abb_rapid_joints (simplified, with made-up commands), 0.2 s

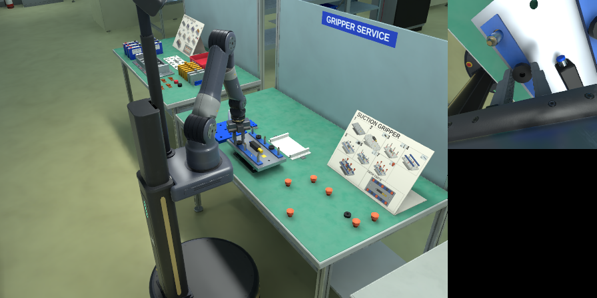R joints -32 40 116 0 24 137, 331 167 93, 0 0 -100, 97 -26 0, 28. Torso joints 582. Base. Camera -480 -1325 1140, 37 76 -54, 88 -47 -5
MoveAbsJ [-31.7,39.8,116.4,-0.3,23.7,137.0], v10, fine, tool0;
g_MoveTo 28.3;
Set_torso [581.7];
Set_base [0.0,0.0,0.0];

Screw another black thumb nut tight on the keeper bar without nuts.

MoveAbsJ [-31.8,40.1,116.2,-0.3,23.7,161.1], v10, fine, tool0;
g_MoveTo 0.5;
Set_base [0.1,0.1,0.0];
